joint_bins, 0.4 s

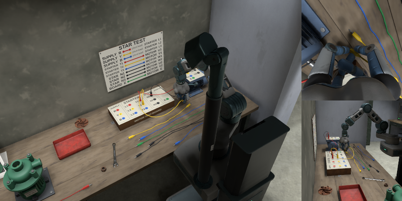R joints 65 -70 41 97 5 42 -100, 551 -138 811, 1 -7 -100, -20 98 -7, 0, tips 0 -22 156, 24 0 160, 0 -23 98, 1 0 147. Torso joints 571. Base. Camera -532 624 2006, 67 -32 -67, -49 -87 -7

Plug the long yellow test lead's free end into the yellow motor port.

131 125 118 133 128 129 142 0 128 129 128 128 128 128 128 128 128 128 128 128 128 128 128 128
